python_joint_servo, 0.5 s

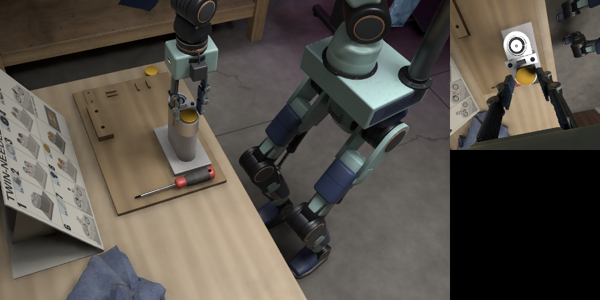R joints 36 28 41 101 -20 59 -69, 508 -35 994, 0 1 -100, -99 15 0, 47. Torso joints 344. Camera 959 657 1851, -41 -49 -77, -83 55 9
arm.servo_j([0.634, 0.482, 0.721, 1.764, -0.356, 1.032, -1.201])
arm.gripper.move(0.047)
torso.move(0.344)

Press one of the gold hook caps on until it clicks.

arm.servo_j([0.635, 0.480, 0.722, 1.759, -0.354, 1.041, -1.204])
arm.gripper.move(0.016)
